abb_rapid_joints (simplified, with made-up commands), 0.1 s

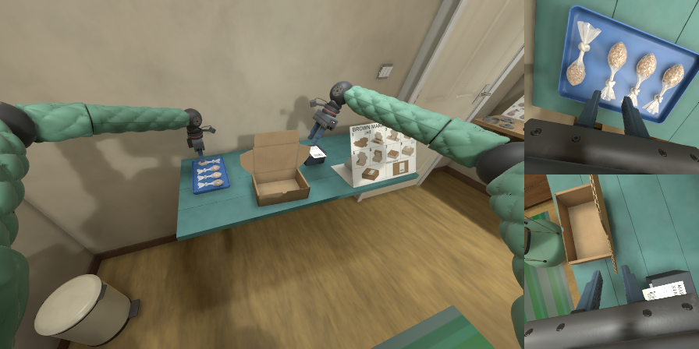R joints 86 40 -80 83 108 -86 -64, 884 -163 232, -13 39 -91, 95 30 -1, 31. L joints 102 48 -116 86 99 -74 -27, 879 382 100, 0 0 -100, -88 -47 0, 34. Torso joints 620. Base. Head 4 39. Camera 150 14 612, 77 6 -64, 8 -100 0
T_ROB_R: MoveAbsJ [86.3,39.7,-80.0,82.9,108.0,-86.2,-64.0], v10, fine, tool0;
T_ROB_R: g_MoveTo 30.6;
T_ROB_L: MoveAbsJ [101.6,47.9,-115.8,85.9,98.8,-73.5,-27.1], v10, fine, tool0;
T_ROB_L: g_MoveTo 33.6;
Set_torso [620.5];
Set_base [0.0,0.0,0.0];
Set_head [4.4,38.8];

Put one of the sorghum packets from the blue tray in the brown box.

T_ROB_R: MoveAbsJ [86.3,39.6,-80.1,82.8,108.0,-86.2,-64.0], v10, fine, tool0;
T_ROB_L: MoveAbsJ [101.3,47.8,-115.8,85.7,98.8,-73.3,-27.1], v20, fine, tool0;
Set_base [0.0,-0.1,0.0];
